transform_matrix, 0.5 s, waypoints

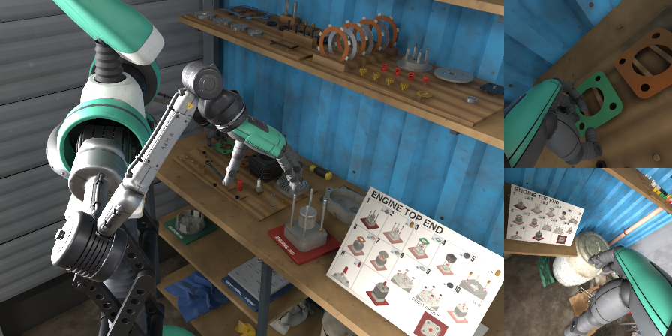R 315 -424 567, 0 0 -100, 100 1 0, 96, tips 15 -12 123, 21 106 124, 4 106 125, -13 107 122, -28 104 102. L 303 663 36, -2 1 -100, -82 -57 1, 16, tips 17 -25 106, 17 -69 108, 6 -43 75, -10 -40 66, -22 -39 59. Base. Camera 194 -1149 1038, 12 84 -52, 99 -12 5
right matrix: -0.009 1.000 -0.002 0.315 1.000 0.009 0.004 -0.424 0.004 -0.002 -1.000 0.567; gripper: 0.096; thumb: 0.015 -0.012 0.123; index: 0.021 0.106 0.124; middle: 0.004 0.106 0.125; ring: -0.013 0.107 0.122; little: -0.028 0.104 0.102
left matrix: 0.568 -0.823 -0.016 0.303 -0.823 -0.568 0.013 0.663 -0.020 0.006 -1.000 0.036; gripper: 0.016; thumb: 0.017 -0.025 0.106; index: 0.017 -0.069 0.108; middle: 0.006 -0.043 0.075; ring: -0.010 -0.040 0.066; little: -0.022 -0.039 0.059
base: 0.000 0.000 0.000

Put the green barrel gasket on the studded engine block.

right matrix: -0.009 1.000 -0.002 0.316 1.000 0.009 0.005 -0.424 0.005 -0.002 -1.000 0.567
left matrix: 0.568 -0.823 -0.016 0.307 -0.823 -0.568 0.013 0.662 -0.020 0.005 -1.000 0.003; thumb: 0.017 -0.024 0.106; little: -0.021 -0.039 0.059
